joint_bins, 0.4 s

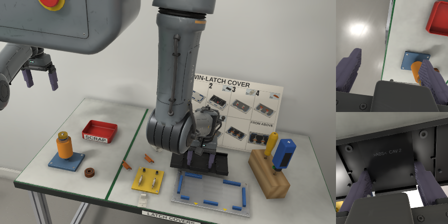R joints -12 -1 16 80 -7 -67 -12, 307 -338 856, 0 0 -100, 6 -100 0, 70. L joints -10 -5 14 110 4 -100 -19, 360 308 1049, 0 -6 -100, -1 -100 6, 94. Torso joints 726. Base. Camera -504 -308 1614, 82 11 -56, 19 -98 8

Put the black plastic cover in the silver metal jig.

100 118 166 149 100 137 121 163 128 128 128 128 128 128 128 255 128 128 128 128
